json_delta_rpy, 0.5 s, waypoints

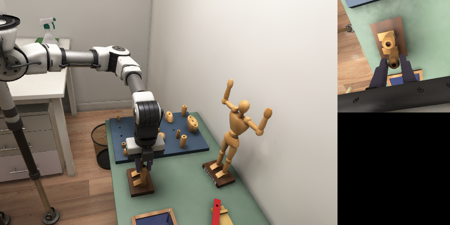R 649 -173 864, 0 0 -100, 99 16 0, 25. Base. Camera 600 -674 1457, 17 80 -58, 99 -13 11

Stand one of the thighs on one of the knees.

{"arm": {"position": {"x": 11.0, "y": 10.3, "z": 52.5}, "rotation": {"roll": 0.0, "pitch": 0.1, "yaw": 0.0}, "grip": 0.37}}
